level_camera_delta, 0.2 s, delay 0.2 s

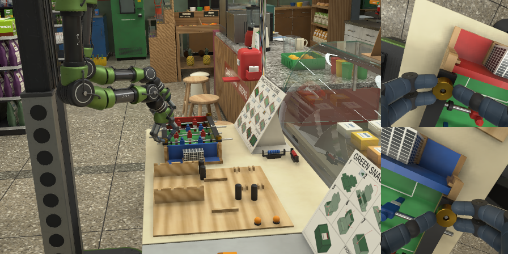R -132 669 1891, 0 100 0, -82 0 -57, 18, tips 0 -18 130, 12 17 131, -12 17 131. L -162 669 2250, 0 100 0, 95 0 32, 17, tips 0 18 129, 12 -17 131, -12 -17 131. Base. Camera 1559, -1 31 95, 100 4 0

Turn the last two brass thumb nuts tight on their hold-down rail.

R500501500500544500484t500506496i500495497m500496497 L500500500501544501484t500495496i500503499m500505497 B500500500
